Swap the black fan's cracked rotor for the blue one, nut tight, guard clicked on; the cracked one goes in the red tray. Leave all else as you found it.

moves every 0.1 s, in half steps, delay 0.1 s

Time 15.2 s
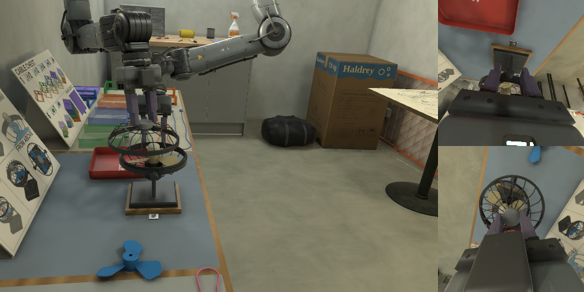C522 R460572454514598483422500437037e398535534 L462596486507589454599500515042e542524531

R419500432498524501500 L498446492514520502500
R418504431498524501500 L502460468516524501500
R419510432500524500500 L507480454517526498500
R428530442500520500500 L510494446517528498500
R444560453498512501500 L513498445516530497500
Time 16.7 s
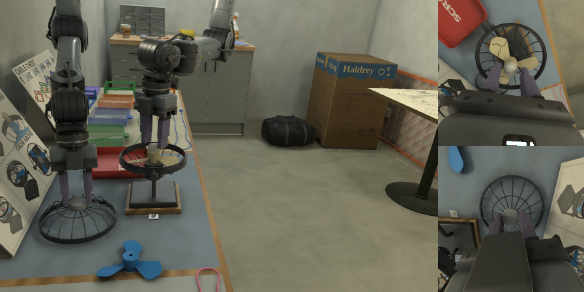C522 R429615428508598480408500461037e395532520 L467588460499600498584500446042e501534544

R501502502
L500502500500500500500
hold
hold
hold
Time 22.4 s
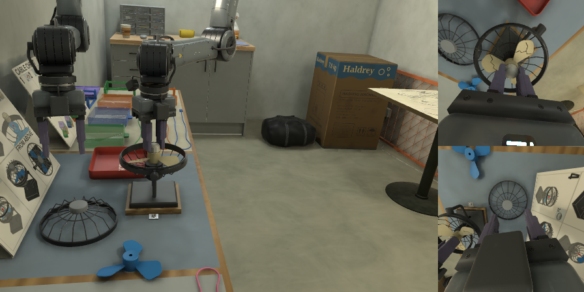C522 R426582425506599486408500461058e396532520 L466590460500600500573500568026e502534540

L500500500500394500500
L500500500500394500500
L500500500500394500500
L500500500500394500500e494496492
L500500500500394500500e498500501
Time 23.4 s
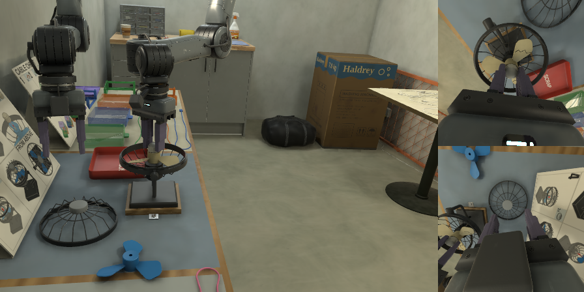C522 R426582425506599486408500461058e396532520 L467590460500600500407500536026e498531534

L500500500500478500500
hold
hold
L500500500500500500511
hold
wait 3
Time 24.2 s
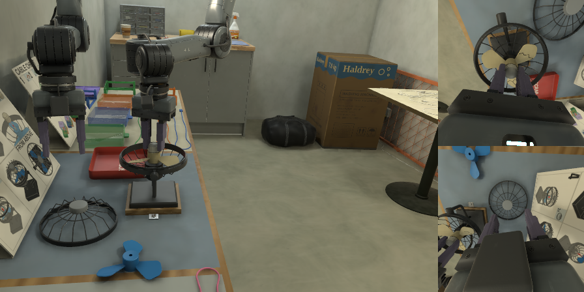C522 R426582425506599486408500461058e396532520 L467590460500600500402500518026e497531534

hold
L500500500500526500500
L500500500500568500500
L501500502500596500500
L501500502500606500500
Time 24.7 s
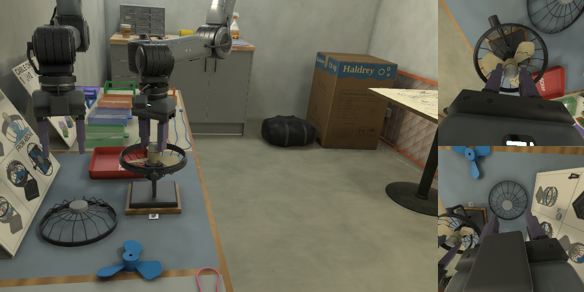C522 R426582425506599486408500461058e396532520 L466590460500600500409500541037e498532535

L500500500500606500500
L499500498499606503500
L500500500501606502500
L501500502500606500500
L502500499498606501500
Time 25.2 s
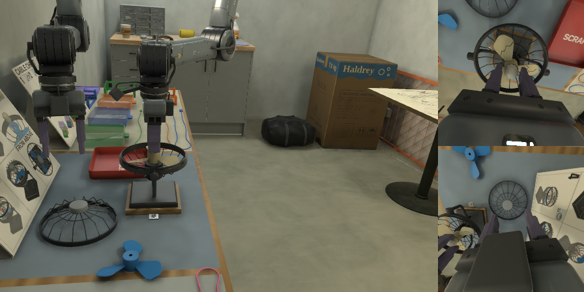C522 R426582425506599486408500461058e396532520 L466590460500600500476500597037e501533540

L500502500501606502500
L500500500501604502500
L499498498500606500500
L500500500500606500500
L501502502500606500500
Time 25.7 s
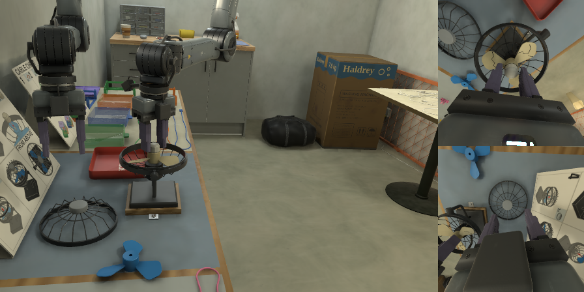C522 R426582425506599486408500461058e396532520 L466590460500600500577500564037e502534543

L498500501500606500500
L500500500500606500500
L500500500501606502500
L500500500501606502500
L500500500500606500500
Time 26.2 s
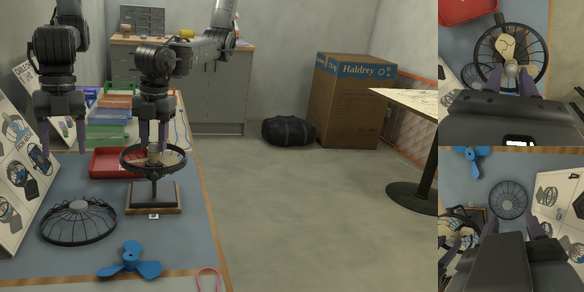C522 R426582425506599486408500461058e396532520 L467590460500600500595500468037e501534543

L500500500500606500500
L500500500500606500500
L500500500500606500500
L500500500500606500500
L499500498500604500500e491490471
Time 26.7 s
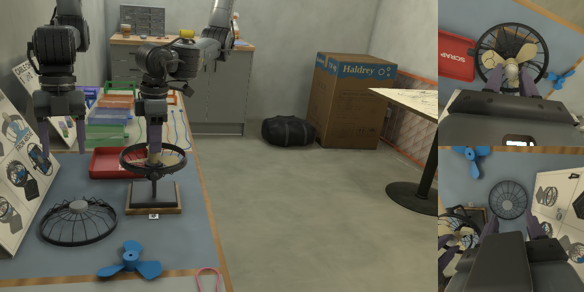C522 R426582425506599486408500461058e396532520 L466590460500600500522500403037e500533540

L500500500500606500500
L500500500500606500500
L501500502502606499500e494494483
L500500500502606499500e496498495
L498502501501606502500e499498498
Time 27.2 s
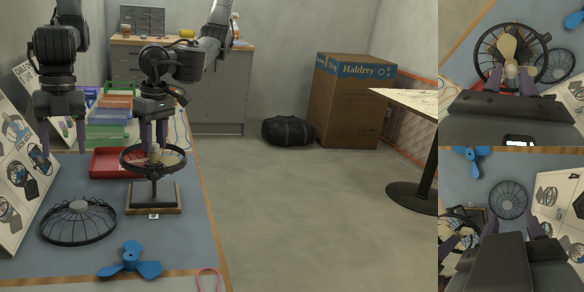C522 R426582425506599486408500461058e396532520 L467590460500600500429500429037e499531533

L500500500501606502500e500500500
L502498499500606500500e501500502
L500500500500606500500e500500500
L498502501500582500500
L500500500500540500500
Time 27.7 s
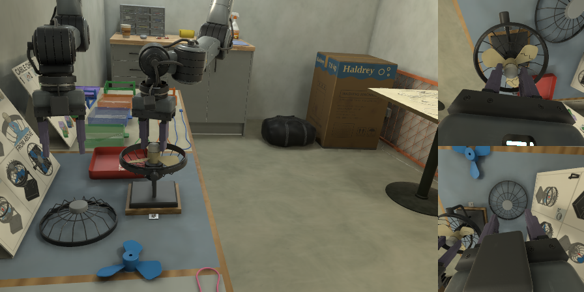C522 R426582425506599486408500461058e396532520 L467590460500600501402500522037e498531533

hold
hold
hold
L499500498500500500463
hold
L500500500
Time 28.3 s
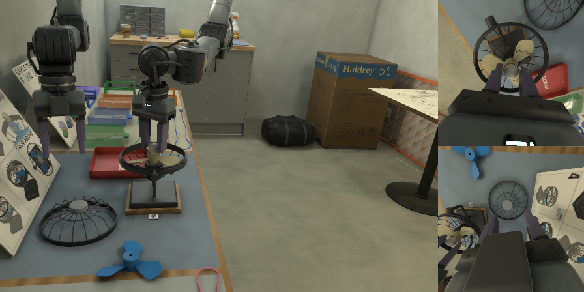C522 R426582425506599486408500461058e396532520 L466590460500600501408500539037e498530532

hold
hold
hold
hold
hold
L500500500500476500500
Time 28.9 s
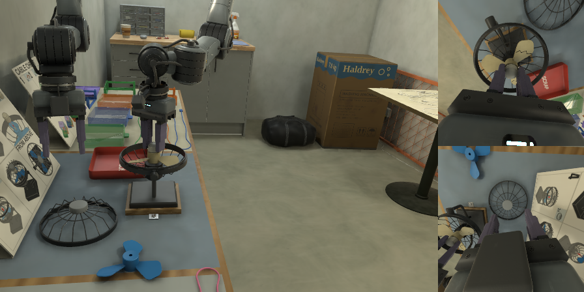C522 R426582425506599486408500461058e396532520 L466590460500600501408500539027e498530532

L500500500500432500500
L500500500500402500500
L500500500500394500500
L500500500499394498500
L500500500499394498500
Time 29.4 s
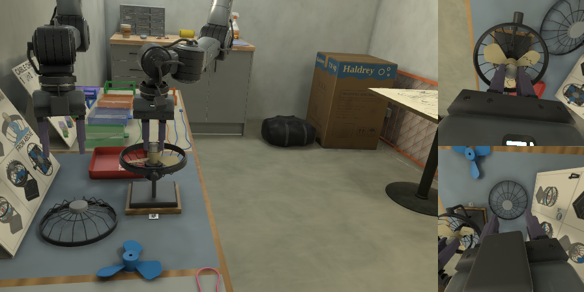C522 R426582425506599486408500461058e396532520 L467590460500600501401500486027e499532537

L500500500500394500500
L500500500500394500500
L500500500500394500500
L500500500500394500500
L500500500502394499500
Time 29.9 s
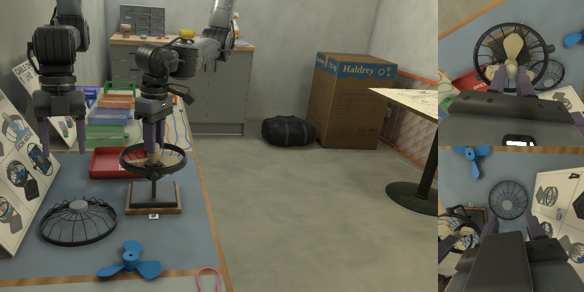C522 R426582425506599486408500461058e396532520 L467590460500600500469500405027e501534542

L498500501502394499500
L498500501500394500500
L500500500502394499500
L500500500502394499500
L500500500500394500500
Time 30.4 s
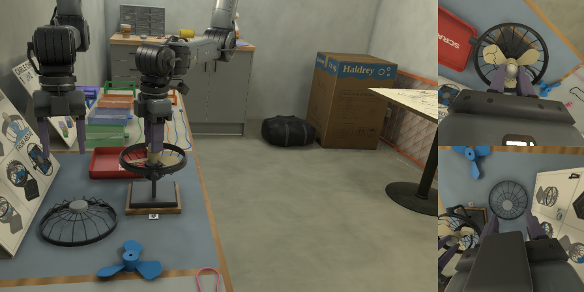C522 R426582425506599486408500461058e396532520 L467590460500600500565500424027e502534543

L500500500500394500500
L500500500501394502500
L500500500501394502500
L500500500500394500500
L500500500500394500500
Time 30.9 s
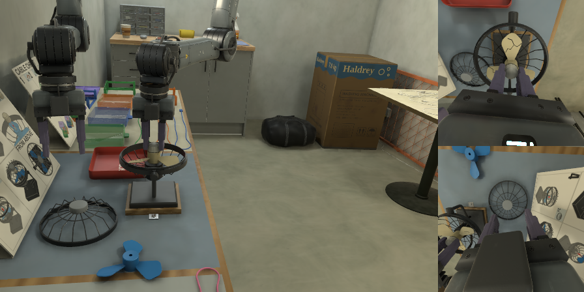C522 R426582425506599486408500461058e396532520 L467590460500600500600500504027e502534542

L500500500501394502500e488494479
L500500500500394500500
L500500500500394500500
L500500500500394500500
L500500500500394500500
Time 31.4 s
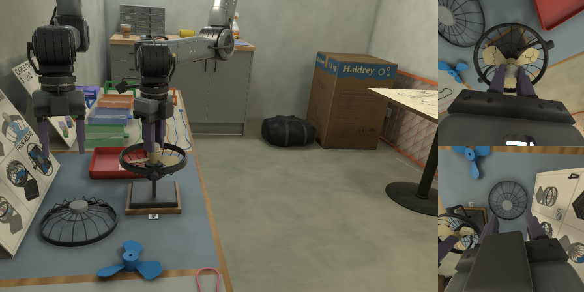C522 R426582425506599486408500461058e396532520 L467590460500600500549500587027e500532537

L500500500500394500500e488494488
L500500500500394500500e496498497
L500500500500394500500e498500501
L500500500500394500500e502500499
L500500500500394500500e503500501
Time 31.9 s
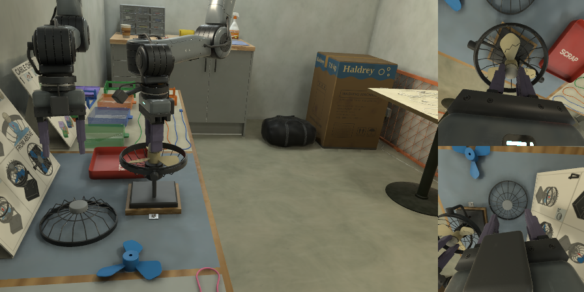C522 R426582425506599486408500461058e396532520 L467590460500600500443500582027e498531534

L500500500500392500500e500500500
L500500500500416500500
L498500501500462500500e500500500
hold
L500500500500500500500
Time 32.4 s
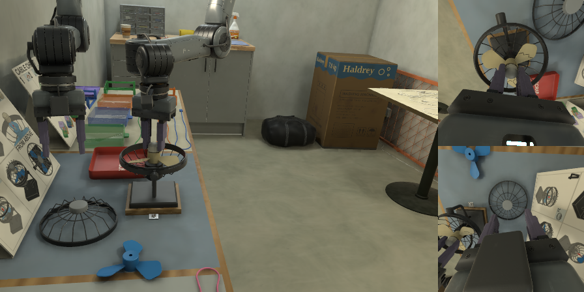C522 R426582425506599486408500461058e396532520 L466590460500600500402500519027e497531534

L500500500
L500500500500500500510
hold
hold
hold
hold
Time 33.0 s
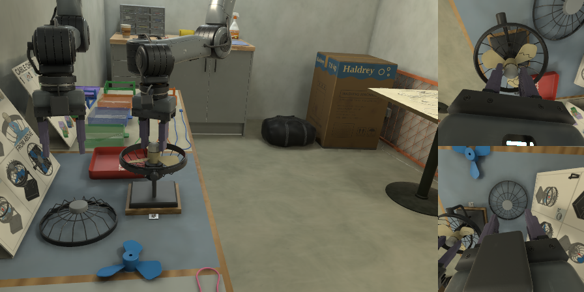C522 R426582425506599486408500461058e396532520 L467590460500600500402500518037e498531534

hold
L500500500500524500500
L500500500500566500500
L501500502500596500500
L501500502500606500500
L500500500500606500500
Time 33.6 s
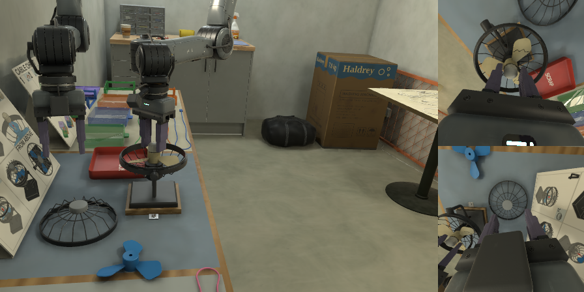C522 R426582425506599486408500461058e396532520 L466590460500600500418500558037e500532536

L499500498500606500500
L500500500501606502500
L503502501501606502500
L500500500499606503500
L500500500498606501500
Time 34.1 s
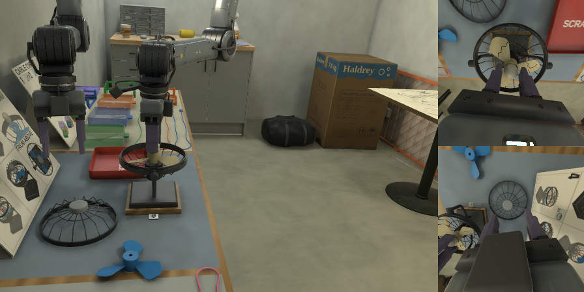C522 R426582425506599486408500461058e396532520 L467590460500600501506499600037e502534540

L500500500500606500500
L500500500500606500500
L498500501501606502500
L500500500501606502500
L500500500500606500500
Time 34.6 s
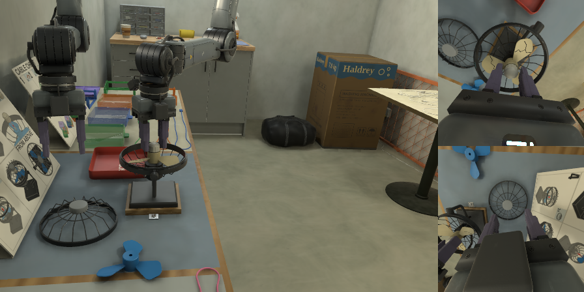C522 R426582425506599486408500461058e396532520 L467590460500600500583500556037e502534543

L500500500500606500500
L500500500500606500500
L500500500500606500500
L500500500500606500500
L500500500501606502500
